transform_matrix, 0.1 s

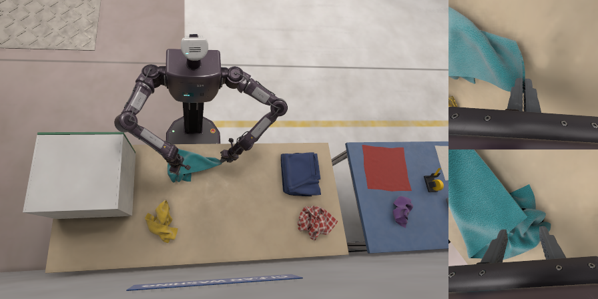R 483 -96 951, 6 13 -99, 92 -38 0, 50. L 418 188 910, 10 -41 -91, 2 91 -41, 2. Base. Camera 952 -15 2686, -32 12 -94, 5 99 10
right matrix: 0.380 0.923 0.056 0.483 0.914 -0.384 0.128 -0.096 0.140 0.002 -0.990 0.951; gripper: 0.050
left matrix: -0.994 0.018 0.104 0.418 -0.026 0.912 -0.410 0.188 -0.102 -0.410 -0.906 0.910; gripper: 0.002
base: 0.000 0.000 0.000

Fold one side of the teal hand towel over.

right matrix: 0.377 0.926 0.023 0.484 0.918 -0.376 0.128 -0.093 0.128 -0.027 -0.991 0.947
left matrix: -0.995 0.017 0.103 0.418 -0.027 0.912 -0.410 0.188 -0.101 -0.410 -0.906 0.910; gripper: 0.000
